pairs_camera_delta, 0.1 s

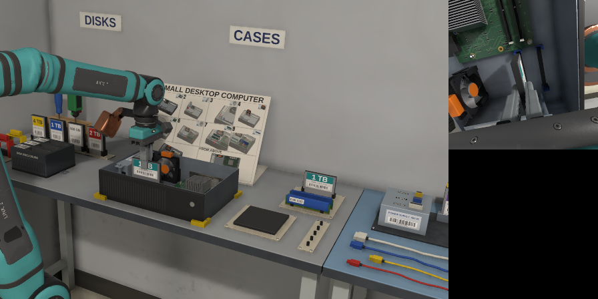R -231 44 1484, -5 95 32, -43 27 -86, 9. Base. Camera 1430, 5 -94 -32

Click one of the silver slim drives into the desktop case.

position x=+0 y=+6 z=+2 rotation rx=+0.1 ry=+0.0 rz=+0.0 grip=-9 | base forward=+0 left=+0 turn_left=+0.0
